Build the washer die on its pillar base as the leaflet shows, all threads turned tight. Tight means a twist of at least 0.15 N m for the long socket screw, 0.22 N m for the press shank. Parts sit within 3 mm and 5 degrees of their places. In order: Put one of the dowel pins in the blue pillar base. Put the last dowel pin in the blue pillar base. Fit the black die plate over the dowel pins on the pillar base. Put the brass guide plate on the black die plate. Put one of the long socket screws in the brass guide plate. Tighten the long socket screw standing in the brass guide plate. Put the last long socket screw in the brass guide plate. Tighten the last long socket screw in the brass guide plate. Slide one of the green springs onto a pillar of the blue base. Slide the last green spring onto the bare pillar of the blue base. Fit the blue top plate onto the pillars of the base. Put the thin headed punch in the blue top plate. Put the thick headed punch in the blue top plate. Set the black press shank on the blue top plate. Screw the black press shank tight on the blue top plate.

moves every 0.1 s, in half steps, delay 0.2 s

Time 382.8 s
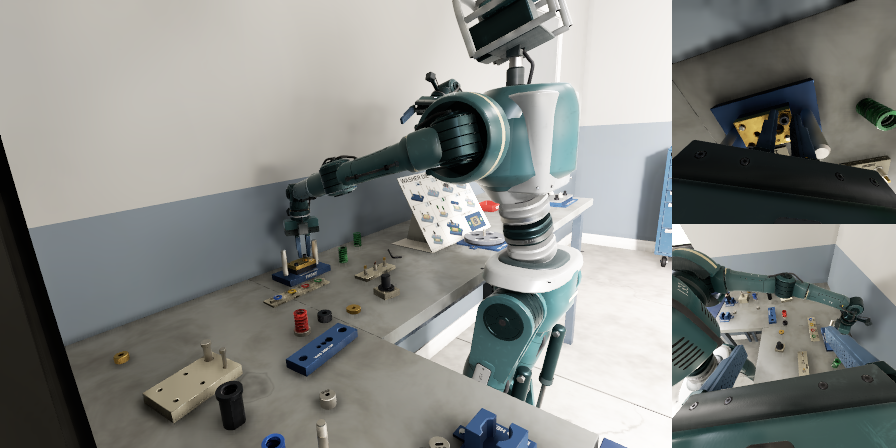C514 R563500551438544435424489564110e635540589 L464602551500600500590500544018e497529486

L500500500500388500500
L500500500498386500500
L500500500498386500500
L500498500500388502500
L500498500500386502500
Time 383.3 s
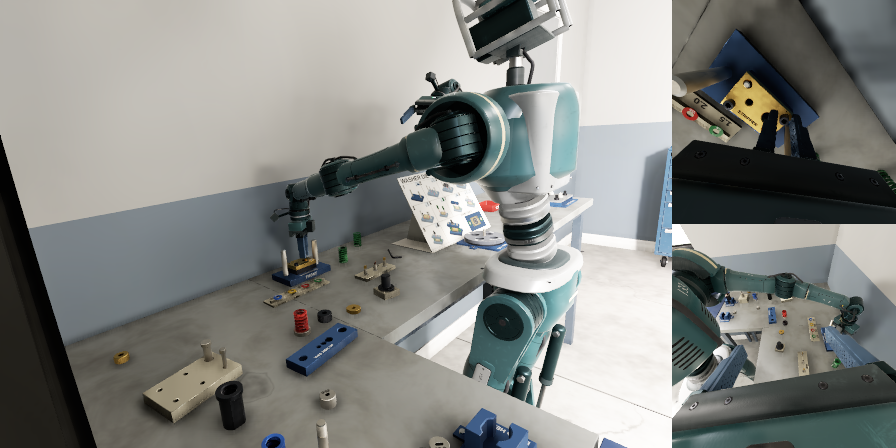C514 R563500551438544435424489564110e635540589 L464602551501600499503501600018e498529487

L500500500500386500500
L500500500500388500500
L500500500500388500500
L500500500500388500500
L500500500500400500500
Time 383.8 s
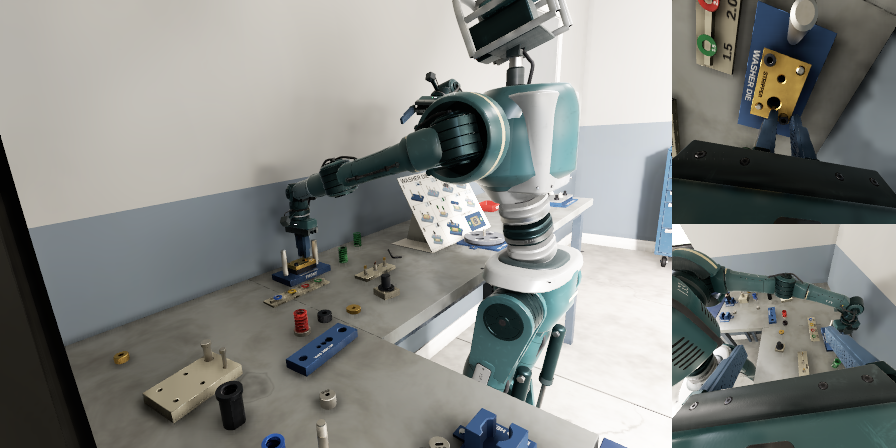C514 R563500551438544435424489564110e635540589 L464602551500600500413500550018e497529486

L500500500500420500482
L500500500500454500500
hold
hold
L498500500500506500500
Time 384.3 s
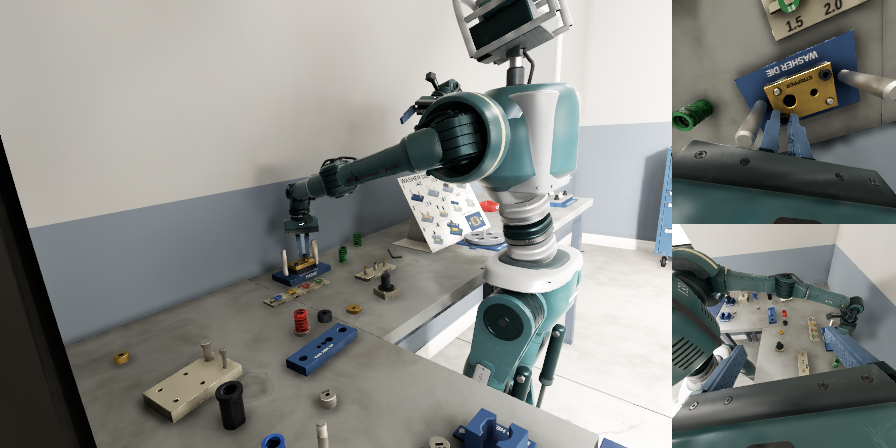C514 R563500551438544435424489564110e635540589 L464602551500600500402500481012e497530486

L498500500500534500500
L498500500500566500500
L498500500500590500500
L498500500500606500500
L498500500500614500500
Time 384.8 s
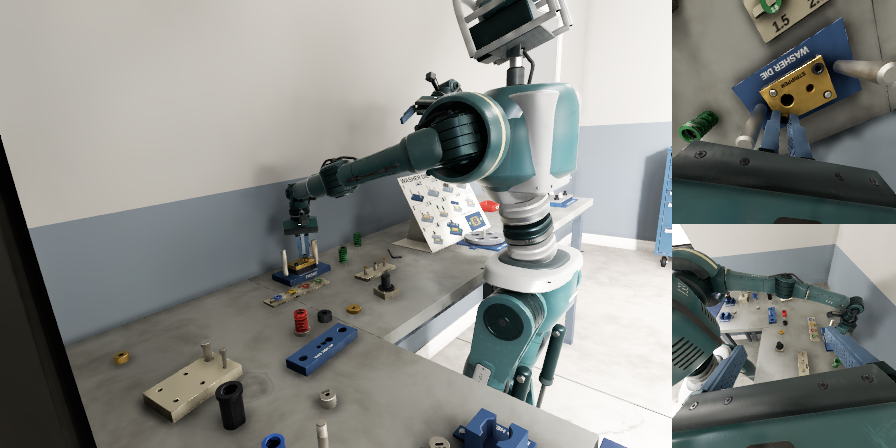C514 R563500551438544435424489564110e635540589 L464602551501600500401501516012e498530486

L498500500502616500500
L498500500502614500500
L498500500500612500500
L498500500500614500500
L498500500500616500500
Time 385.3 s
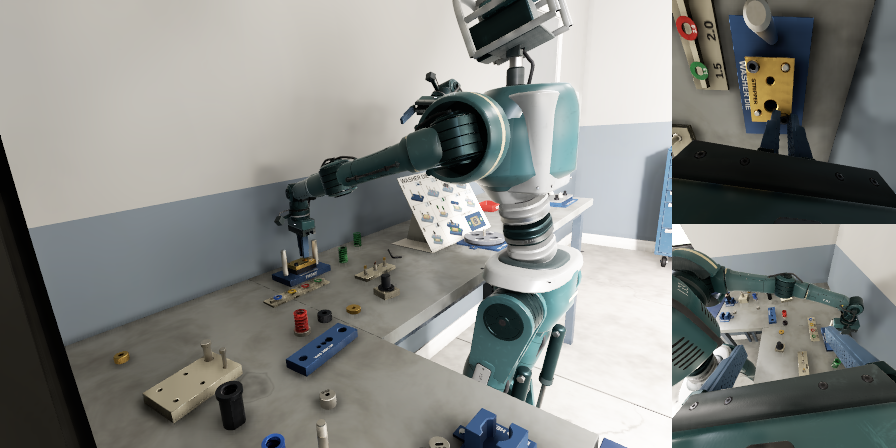C514 R563500551438544435424489564110e635540589 L464602551501600500467500594012e497529486

L498500500500614500500
L498500500502612500500
L498500500502614500500
L498500500500614500500
L498500500500612500500
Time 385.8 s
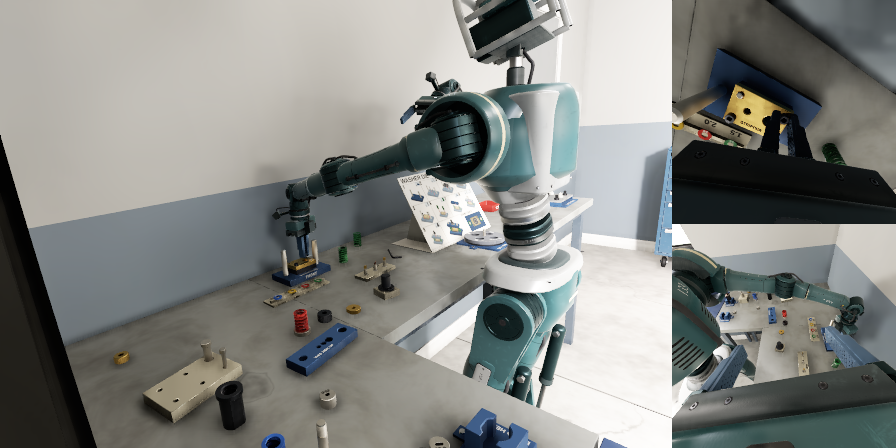C514 R563500551438544435424489564110e635540589 L464602551500600500569500573012e497529486

L498500500500614500500
L498500500500614500500
L498500500502616500500
L498500500502614500500
L498500500500614500500
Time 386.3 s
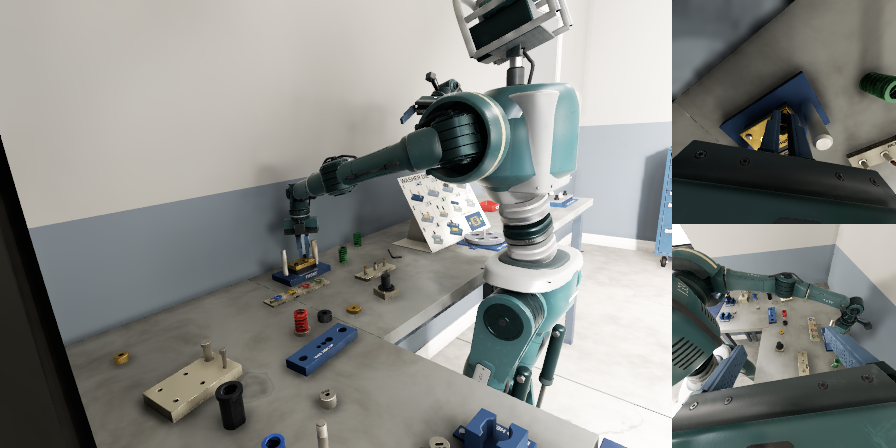C514 R563500551438544435424489564110e635540589 L464602551500600499596500474012e497529486

L498500500500614500500
L498500500500614500500
L498500500500616500500
L500500500500614500500
L500500500500612500500
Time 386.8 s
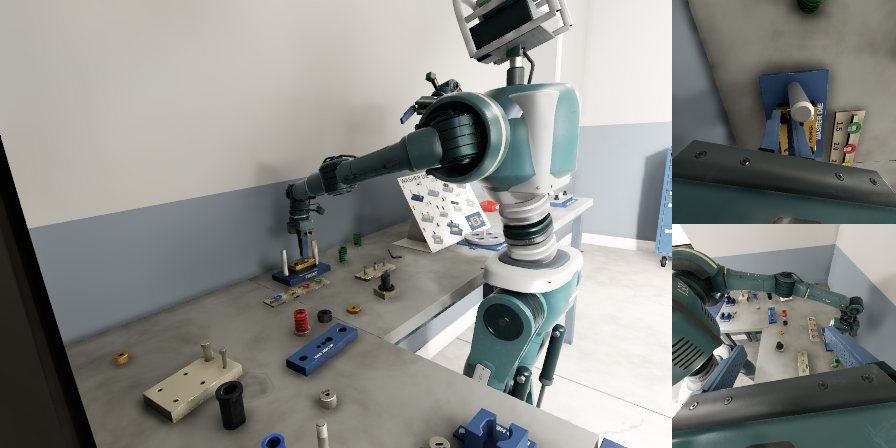C514 R563500551438544435424489564110e635540589 L464602551500600500521500402012e497528486

L500500500500612500500
L498500500500600500500
L498500500500580500500
L498500500500548500500
hold
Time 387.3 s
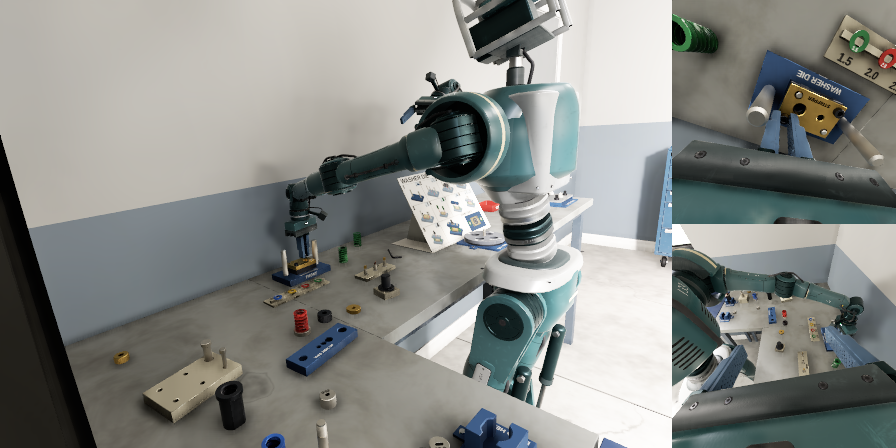C514 R563500551438544435424489564110e635540589 L464602551500600500429500430012e497528486

hold
hold
L498500500500498500510
L498500500500498500506
L500500500
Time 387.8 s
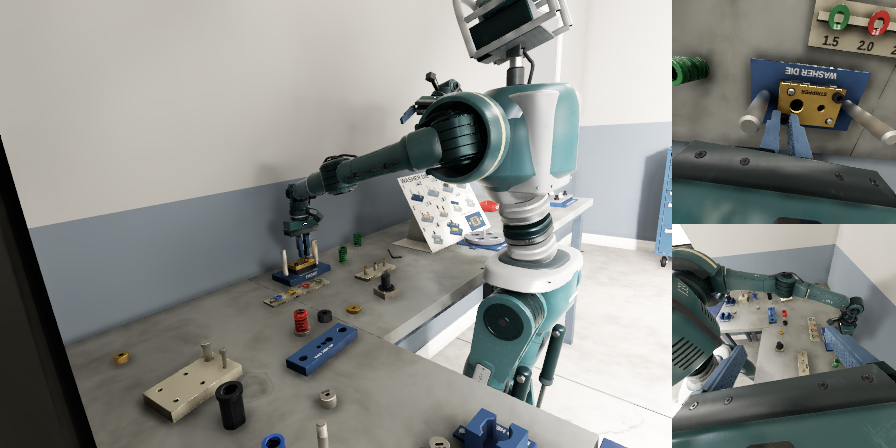C514 R563500551438544435424489564110e635540589 L464602551500600499420500441014e498528487

hold
L500500500500482500500
L500500500500450500500
L500500500500420500500
L500500500500400500500
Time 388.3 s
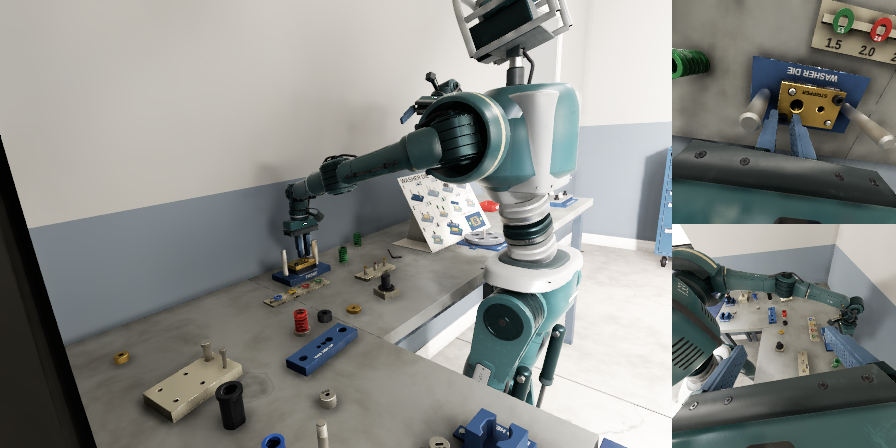C514 R563500551438544435424489564110e635540589 L464602551500600500432500427018e497528487

L500500500500390500500
L500500500500388500500
L500500500500388500500
L502500500500384500500
L502500500500386500500
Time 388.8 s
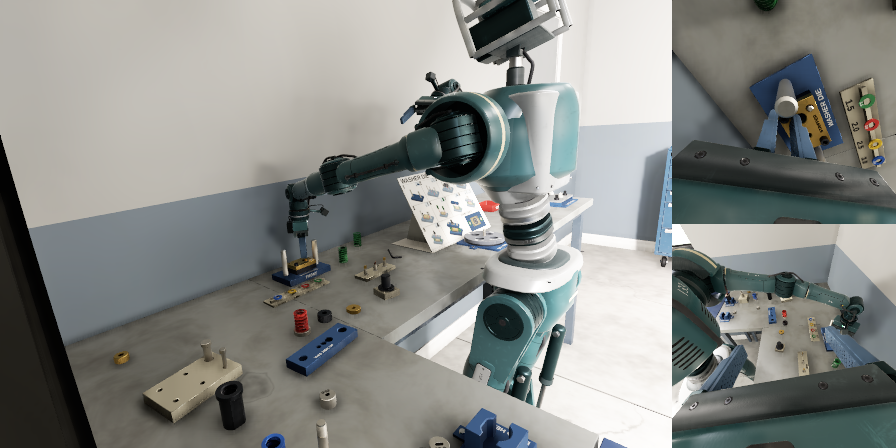C514 R563500551438544435424489564110e635540589 L464602551500600500527500404018e497528486

L500500500500386500500
L500500500500386500500
L500500500500388500500
L500500500500386500500
L500500500498384500500
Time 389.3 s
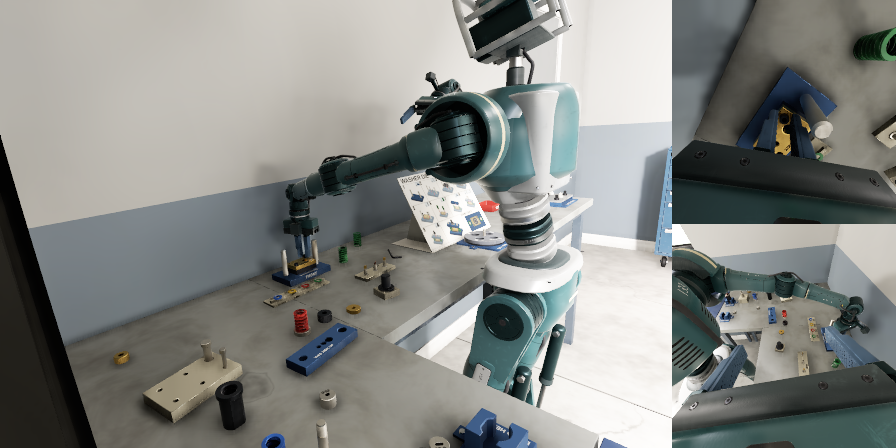C514 R563500551438544435424489564110e635540589 L464602551500600500598500479018e497529486

L500500500498386500500
L500500500500388500500
L500500500500388502500
L500500500500384502500
L500500500500386500500
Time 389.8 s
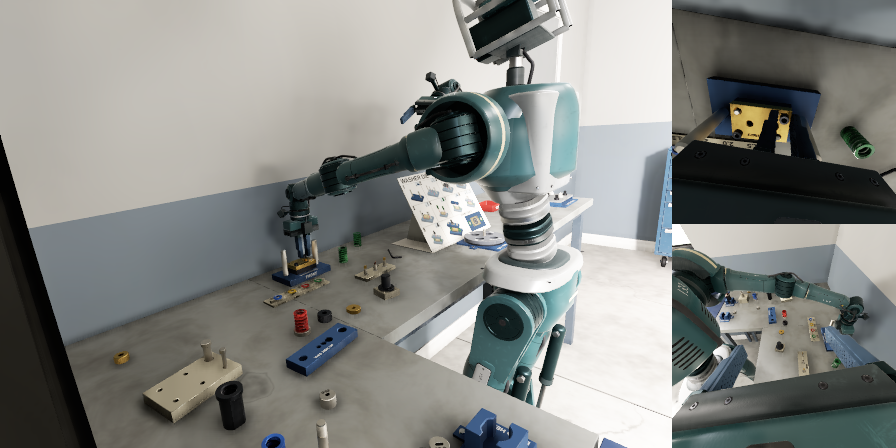C514 R563500551438544435424489564110e635540589 L464602551500600500563500577018e497529486

L500500500500386500500
L500500500500386500500
L500500500500388500500
L500500500500388500500e504510501
L502500500500386500500
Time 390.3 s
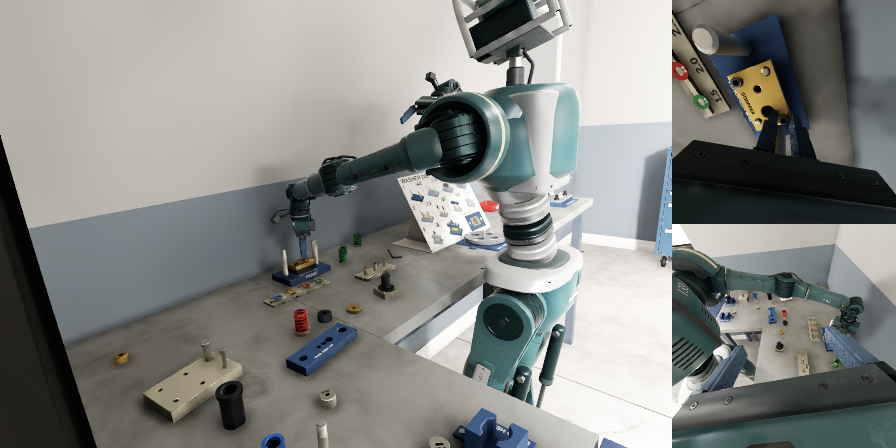C514 R563500551438544435424489564110e635540589 L464602551500600500461500592018e497529486

L500502500500386500500
L498500500500386500500
L500500500500396500500
L500500500500408500500
L500500500500436500482
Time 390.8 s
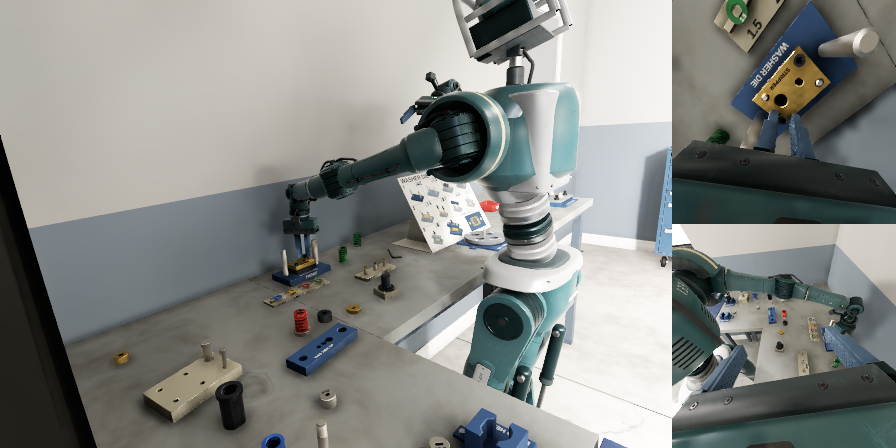C514 R563500551438544435424489564110e635540589 L464602551500600500400500510018e498531486

L500500500500470500500
hold
hold
L498500500500520500500
L498500500500552500500
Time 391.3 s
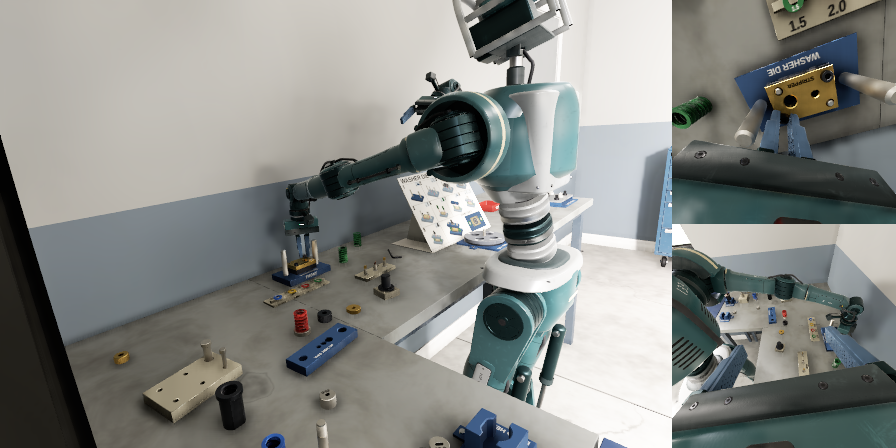C514 R563500551438544435424489564110e635540589 L464602551500600500402500481012e498531486

L498500500500580500500
L498500500500600500500
L498500500500610500500
L498500500500612500500
L498500500500614500500
